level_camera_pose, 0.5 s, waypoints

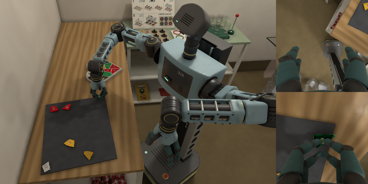R -203 931 905, 3 100 -7, 92 0 40, 8, tips 18 -11 130, 19 13 131, -19 6 128, -19 -5 128. L 122 710 425, 0 100 0, -59 0 81, 112, tips 19 66 131, 19 -66 131, -19 -66 131, -19 66 131. Base. Camera 995, 3 70 72, 100 -4 0
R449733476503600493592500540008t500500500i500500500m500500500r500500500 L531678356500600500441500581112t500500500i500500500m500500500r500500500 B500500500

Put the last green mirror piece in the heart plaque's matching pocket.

R451730522506600497550500587000t500512494i500480491m500488494r500513493 L531677357500600500441500581112
